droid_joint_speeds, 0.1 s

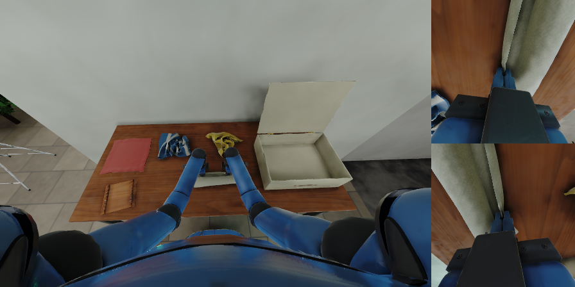R joints -15 14 75 0 -89 -75, 506 -102 13, 1 0 -100, 100 0 1, 6. L joints -19 16 73 0 -88 -71, 505 67 13, 0 0 -100, -100 0 0, 6. Torso joints 757. Base. Camera 103 -3 874, 60 -2 -80, -4 -100 0

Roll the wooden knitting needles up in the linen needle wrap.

[0.00, 0.00, 0.00, 0.00, 0.00, 0.00, 0.95, -0.01, -0.05, 0.11, 0.00, -0.05, 0.01, 0.95, 0.000, 0.000, 0.000, 0.00]
